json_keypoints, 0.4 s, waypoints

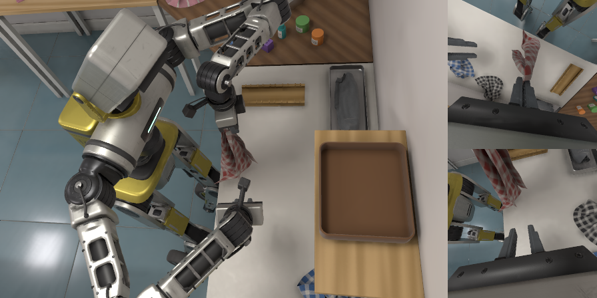R 348 -80 212, -21 53 -82, 94 33 -2, 24. L 285 76 326, 7 -1 -100, -41 91 -4, 3. Base. Camera 592 -376 1222, -30 38 -88, 92 34 -17
{"right": {"points": [372.7, -144.0, 310.3, 327.2, -87.3, 212.3, 368.7, -72.6, 211.4]}, "left": {"points": [276.0, 77.4, 445.9, 279.9, 87.0, 325.8, 289.5, 65.9, 326.7]}, "base": [0.0, 0.0, 0.000]}

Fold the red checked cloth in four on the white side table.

{"right": {"points": [380.7, -136.9, 281.6, 329.1, -70.9, 192.2, 375.1, -54.0, 191.5]}, "left": {"points": [279.4, 80.4, 447.9, 286.5, 90.5, 327.8, 290.4, 65.2, 328.7]}}
